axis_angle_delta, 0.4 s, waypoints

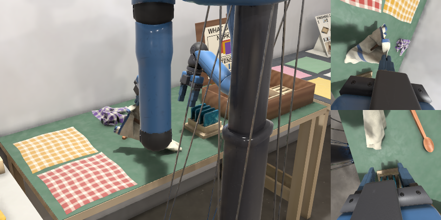R 308 -227 973, 6 28 -96, 97 -23 0, 66. L 366 3 1034, 56 -13 -82, 80 -18 58, 2. Base. Camera -681 1035 1678, 60 -68 -42, -75 -66 -1

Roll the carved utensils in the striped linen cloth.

right position: 0.0 0.0 0.0
left position: 0.4 1.6 -4.0; rotation: 0.23 0.97 0.00 6.0; gripper: 0.3
base: 0.0 0.0 0.0
